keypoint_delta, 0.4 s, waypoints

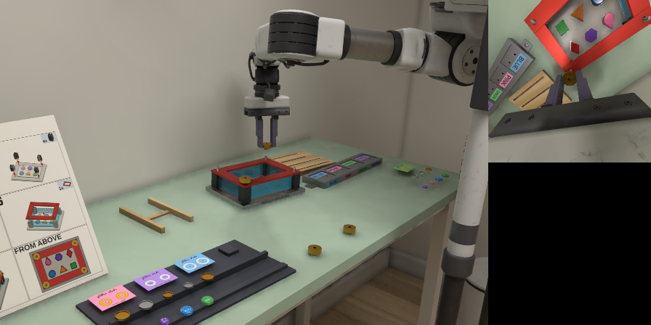R 70 396 1356, 3 99 -11, -97 0 -26, 24. Base. Camera 499, 1 32 95, 100 -3 0

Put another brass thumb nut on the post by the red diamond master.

R499510498492500498507500502 B500500500
